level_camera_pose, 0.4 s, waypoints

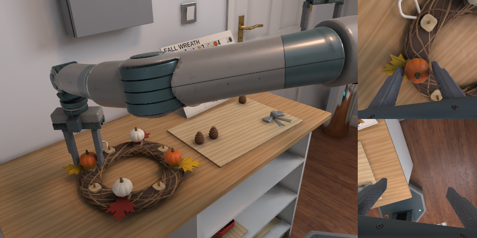R 552 295 1198, 1 100 0, 97 0 26, 128. L -291 509 691, 0 100 0, 100 0 -3, 62. Base. Camera 576, -2 49 87, 100 5 0
R638574550501600500597500526128 L427627423500600500600500497062 B500500500

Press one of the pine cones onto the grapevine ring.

L431615424500600500600500496062
